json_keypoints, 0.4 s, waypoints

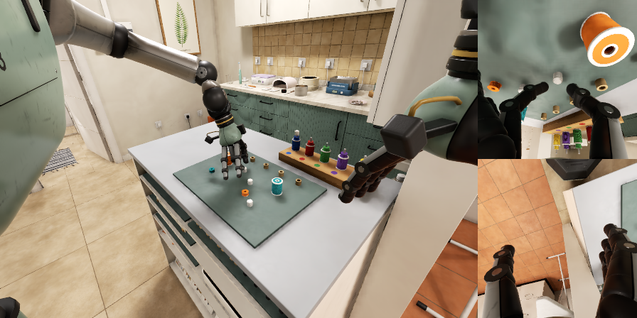R 446 -190 244, 0 0 -100, 0 100 0, 126, tips 0 -75 145, 23 74 147, 0 74 147, -23 74 147. L 492 325 46, 25 -25 -94, 70 71 0, 26, tips 0 23 145, 23 -102 129, 0 -21 147, -23 -100 131. Base. Camera 211 -253 422, 36 79 -49, 90 -44 -5
{"right": {"points": [446.7, -189.5, 364.3, 446.4, -262.7, 244.4, 446.4, -116.6, 244.2], "thumb": [0.0, -75.3, 145.1], "index": [23.0, 73.6, 146.7], "middle": [0.0, 73.6, 146.7], "ring": [-23.0, 73.6, 146.7]}, "left": {"points": [461.6, 355.5, 157.8, 507.7, 341.6, 45.5, 475.4, 309.0, 45.6], "thumb": [0.0, 22.9, 145.1], "index": [23.0, -102.1, 129.1], "middle": [0.0, -20.8, 146.6], "ring": [-23.0, -100.3, 131.2]}, "base": [0.0, 0.0, 0.000]}

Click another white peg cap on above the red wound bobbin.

{"right": {"points": [446.5, -189.7, 364.5, 446.3, -262.7, 244.5, 446.3, -116.6, 244.6]}, "left": {"points": [461.2, 355.2, 149.0, 506.5, 340.3, 36.8, 475.9, 309.5, 36.9], "thumb": [0.0, 20.9, 145.1], "index": [23.0, -102.1, 129.0], "middle": [0.0, -18.8, 146.6], "ring": [-23.0, -102.5, 129.1]}, "base": [0.1, -0.1, 0.000]}
